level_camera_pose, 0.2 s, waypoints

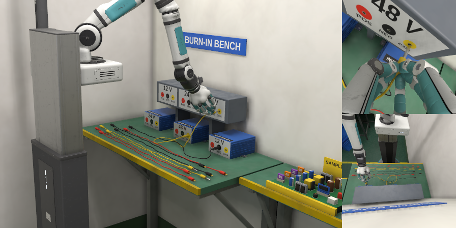R 191 537 2124, 52 76 39, 37 20 -90, 7, tips 0 -11 146, 10 -3 146, 6 9 146, -6 11 147, -12 -6 146. Base. Camera 752, 0 25 97, 100 -1 0
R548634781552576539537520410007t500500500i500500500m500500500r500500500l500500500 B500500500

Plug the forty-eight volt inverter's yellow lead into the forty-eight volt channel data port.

R549634782552576539537521410000t500503498i494502497m497496497r503492496l506504497
